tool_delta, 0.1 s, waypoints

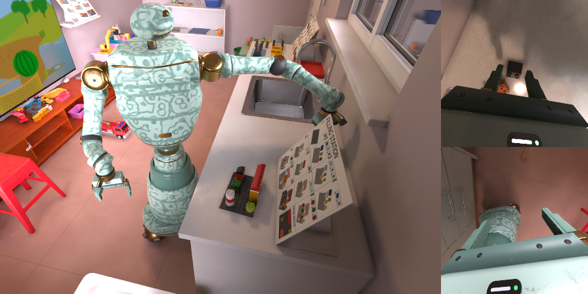R -443 861 694, 0 100 0, -98 0 -22, 110. L 494 734 966, 0 100 0, -96 0 -27, 47. Base. Camera 1196, 1 64 77, 100 -1 0

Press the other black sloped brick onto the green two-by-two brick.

R500500500 L500501511500500500500 B500500500
